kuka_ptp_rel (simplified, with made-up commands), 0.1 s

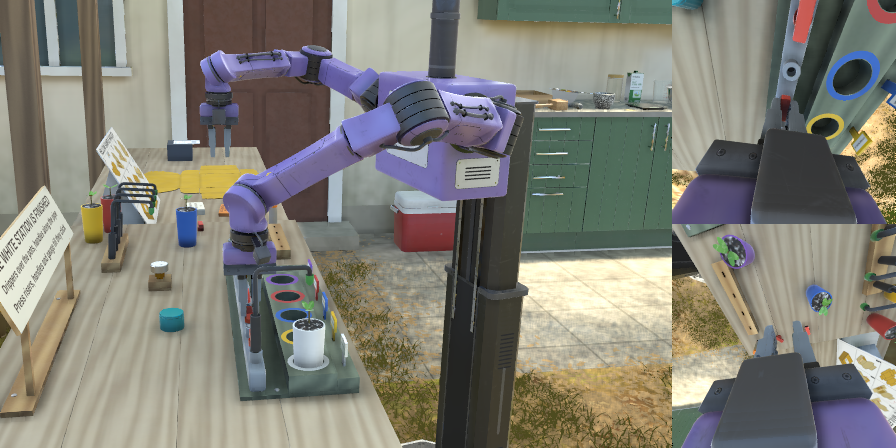R joints 137 72 46 106 -42 -107 -12, 466 -379 260, 0 0 -100, 96 -26 0, 26. L joints 108 33 44 83 -50 -67 -45, 564 227 81, 1 0 -100, -98 21 -1, 12. Torso joints 836. Base. Camera 917 1480 626, -37 -89 -28, -92 38 2

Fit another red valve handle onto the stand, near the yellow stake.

R: PTP_REL {A1 -0.09, A2 -0.15, A3 0.02, A4 -0.13, A5 0.03, A6 0.07, A7 -0.06}
L: PTP_REL {A1 -0.32, A2 -0.16, A3 -0.02, A4 -0.32, A5 -0.03, A6 0.20, A7 -0.19}
L: GRIP(0.0)
